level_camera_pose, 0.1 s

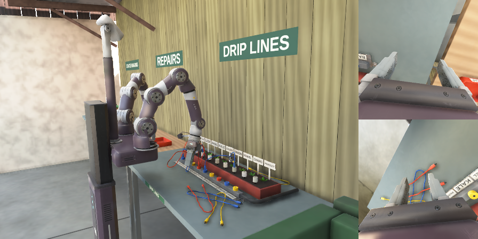R 34 482 1390, -26 95 -17, 25 24 94, 47. L -236 481 2010, 0 100 0, -46 0 89, 94. Base. Camera 636, -1 17 99, 100 4 0
R509620598474595483525524594047 L441620753500600500454500589094 B500500500

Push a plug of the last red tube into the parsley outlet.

R506624597462592490534523591047
